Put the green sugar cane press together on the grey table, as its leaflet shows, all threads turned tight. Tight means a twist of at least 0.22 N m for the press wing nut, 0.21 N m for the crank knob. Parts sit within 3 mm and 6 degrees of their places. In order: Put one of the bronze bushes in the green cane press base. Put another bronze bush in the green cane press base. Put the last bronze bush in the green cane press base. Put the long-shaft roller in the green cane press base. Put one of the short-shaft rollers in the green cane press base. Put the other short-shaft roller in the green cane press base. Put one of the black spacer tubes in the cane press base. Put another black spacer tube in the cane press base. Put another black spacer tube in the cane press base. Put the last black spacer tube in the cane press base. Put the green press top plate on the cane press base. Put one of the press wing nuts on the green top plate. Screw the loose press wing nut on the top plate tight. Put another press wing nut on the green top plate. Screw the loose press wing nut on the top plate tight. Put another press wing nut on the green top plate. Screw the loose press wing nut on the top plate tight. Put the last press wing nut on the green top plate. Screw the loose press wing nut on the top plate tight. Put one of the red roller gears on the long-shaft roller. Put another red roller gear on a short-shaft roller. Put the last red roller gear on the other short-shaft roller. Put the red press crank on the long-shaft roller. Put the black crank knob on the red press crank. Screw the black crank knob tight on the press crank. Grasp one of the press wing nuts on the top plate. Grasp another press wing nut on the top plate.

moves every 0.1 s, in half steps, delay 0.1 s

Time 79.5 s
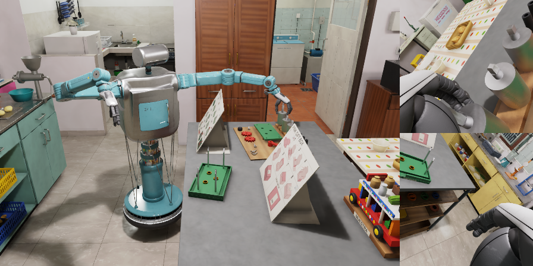C524 R394644615500600500546500411096t515488623i521606624m504606625e319623660 L636684741500600500408500539048t515485624i525423625m506422625e548634780

L498472499
L498484499
hold
hold
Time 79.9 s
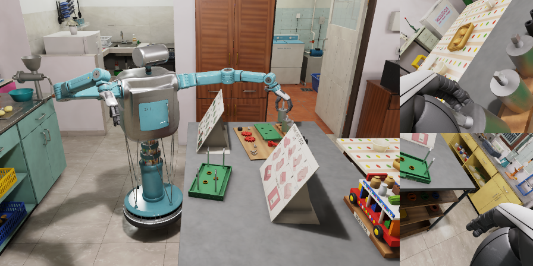C524 R394644615500600500546500411096t515488623i521606624m504606625e319623660 L636680741500600500408500539048t515485624i525423625m506422625e548632780

hold
hold
hold
L498492499
hold
